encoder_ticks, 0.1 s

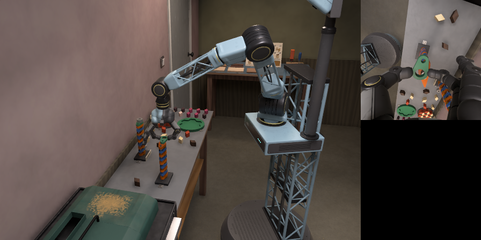R joints -57 38 -61 107 39 58 -11, 669 131 271, 1 -1 -100, 99 -16 1, 31, tips 0 -30 157, 30 95 176, 0 24 159, -30 108 170. Torso joints 556. Base. Camera 708 1483 1017, -8 -90 -43, -99 10 -2
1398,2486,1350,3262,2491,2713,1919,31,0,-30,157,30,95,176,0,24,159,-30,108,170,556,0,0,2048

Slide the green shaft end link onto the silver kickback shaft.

1432,2475,1359,3259,2496,2718,1897,16,0,-12,149,30,95,177,0,-2,145,-30,108,170,556,0,0,2048
